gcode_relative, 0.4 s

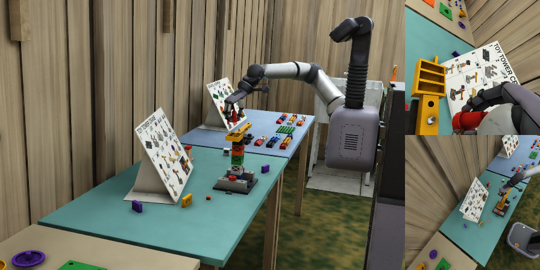R 489 -50 268, 1 0 -100, 71 70 0, 22, tips 13 20 105, 20 54 105, 6 54 106, -9 36 47. Base. Camera 65 1688 651, 29 -92 -25, -95 -31 4

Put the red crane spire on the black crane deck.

G91 G1 X-10.2 Y4.1 Z-20.6 A0.1 B0.0 C1.9 S6.8
M100 (thumb) 1.0 0.1 0.0
